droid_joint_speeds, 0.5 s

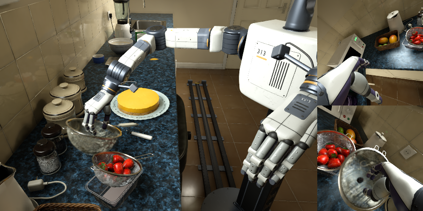R joints 84 55 -93 90 -115 40 -149, 670 -277 144, 13 5 -99, 96 26 14, 34, tips 15 22 124, 24 71 126, 7 71 125, -10 40 66, -21 39 59. L joints 78 57 -45 121 -111 103 -129, 500 252 351, 0 0 -100, -100 0 0, 96, tips 15 12 123, 21 -106 124, 4 -106 125, -13 -107 122, -28 -104 102. Torso joints 794. Base. Camera 849 399 665, -46 -71 -53, -84 54 1

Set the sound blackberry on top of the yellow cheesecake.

[-0.07, -0.14, 0.00, -0.24, 0.27, -0.11, -0.33, 0.63, 0.000, 0.000, 0.000, 0.000, 0.000, 0.000, 0.000, 0.000, 0.000, 0.000, 0.000, 0.000, 0.000, 0.000, 0.000, 0.00, 0.00, 0.00, 0.01, 0.00, 0.00, 0.01, 0.00, 0.000, 0.000, 0.000, 0.000, 0.000, 0.000, 0.000, 0.000, 0.000, 0.000, 0.000, 0.000, 0.000, 0.000, 0.000, 0.000, 0.000, 0.000, 0.000]
